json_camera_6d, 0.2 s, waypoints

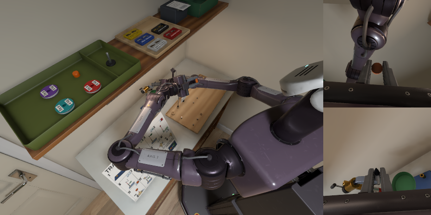R -53 -160 1066, -87 -2 50, 50 -3 87, 12. L 188 -149 848, 87 -36 33, -27 -92 -30, 22. Base. Camera 988, -5 -58 -81
{"right": {"position": [-0.053, -0.160, 1.066], "rotation": [0.002, -0.999, -0.034, 0.497, -0.028, 0.867], "gripper": 0.012}, "left": {"position": [0.188, -0.149, 0.848], "rotation": [-0.410, -0.172, 0.896, -0.266, -0.917, -0.298], "gripper": 0.022}, "base": [0.000, 0.000, 0.000]}

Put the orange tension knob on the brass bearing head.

{"right": {"position": [-0.052, -0.161, 1.066], "rotation": [0.005, -1.000, -0.026, 0.495, -0.020, 0.869], "gripper": 0.000}, "left": {"position": [0.164, -0.218, 0.832], "rotation": [-0.311, 0.006, 0.951, -0.526, -0.834, -0.167], "gripper": 0.000}, "base": [0.000, 0.000, -0.001]}
